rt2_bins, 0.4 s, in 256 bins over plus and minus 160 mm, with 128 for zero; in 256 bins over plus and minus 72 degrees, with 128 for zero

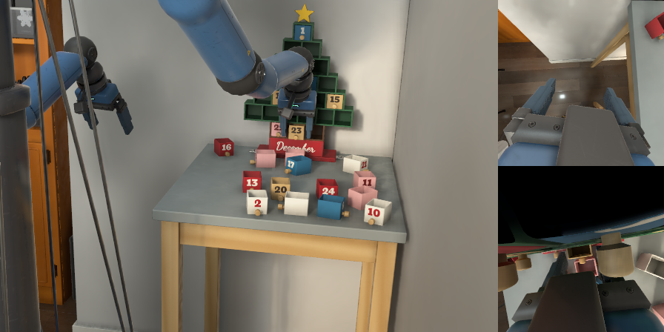R 772 -281 845, 46 8 -88, 16 -99 0, 56. L 549 149 863, 49 -5 -87, -9 -100 0, 94. Base. Camera -852 -652 1259, 91 28 -30, 30 -95 4

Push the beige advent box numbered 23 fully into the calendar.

0 107 130 123 128 128 128 102 128 128 128 128 128 128 0 128 128 128
